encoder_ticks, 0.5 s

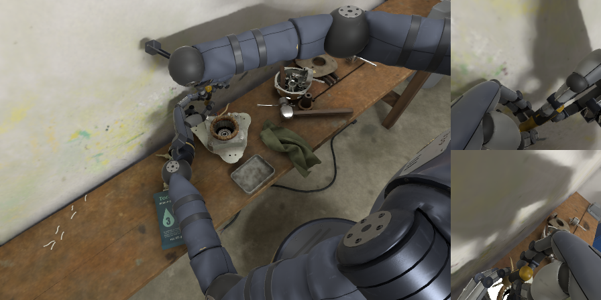R joints 84 -20 -90 44 53 -110 135, 594 88 192, 15 2 -99, 29 -96 2, 14, tips 16 31 124, 24 61 125, 6 60 125, -10 44 56, -22 42 51. L joints 20 28 -27 81 130 -31 -15, 601 94 147, 7 -100 -6, -99 -6 -14, 14, tips 15 -32 125, 24 -61 125, 7 -61 126, -10 -40 63, -21 -39 57. Torso joints 624. Base. Camera 137 405 783, 41 -33 -85, -66 -75 -3
3009,1818,1023,2554,2647,791,3588,14,16,31,124,24,61,125,6,60,125,-10,44,56,-22,42,51,2281,2368,1738,2968,3528,1699,1875,14,15,-32,125,24,-61,125,7,-61,126,-10,-40,63,-21,-39,57,624,0,0,2048

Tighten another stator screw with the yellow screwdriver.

3008,1818,1023,2554,2647,791,3588,29,15,22,125,24,70,125,7,70,125,-10,43,58,-22,41,52,2281,2368,1738,2968,3528,1699,1875,0,16,-45,121,23,-55,124,6,-55,123,-10,-41,57,-21,-41,52,624,0,0,2048
